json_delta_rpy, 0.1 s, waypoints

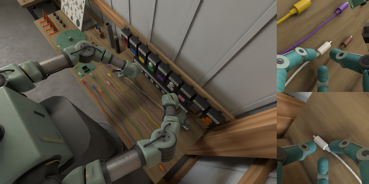R 629 -361 39, 13 -63 -77, -16 75 -64, 24, tips 0 -20 146, 17 10 146, -17 10 146. L 577 211 38, 1 64 -77, 2 77 64, 24, tips 0 20 147, 17 -10 146, -17 -10 146. Base. Camera 298 -285 894, 28 30 -91, 76 -65 2

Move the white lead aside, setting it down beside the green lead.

{"right": {"position": {"x": 8.5, "y": -17.4, "z": -17.1}, "rotation": {"roll": 0.1, "pitch": 0.1, "yaw": 3.5}, "thumb": {"thumb_x": 0.0, "thumb_y": -0.1, "thumb_z": 0.0}, "index": {"index_x": 0.2, "index_y": 0.0, "index_z": 0.0}, "middle": {"middle_x": 0.5, "middle_y": -0.2, "middle_z": -0.1}}, "left": {"position": {"x": 0.7, "y": 20.8, "z": -17.7}, "rotation": {"roll": -0.1, "pitch": -0.1, "yaw": 0.6}, "thumb": {"thumb_x": 0.0, "thumb_y": -0.2, "thumb_z": 0.0}, "index": {"index_x": 0.2, "index_y": -0.2, "index_z": 0.1}, "middle": {"middle_x": -0.2, "middle_y": -0.2, "middle_z": 0.1}}, "base": {"forward": -0.4, "left": -0.1, "turn_left": 0.0}}
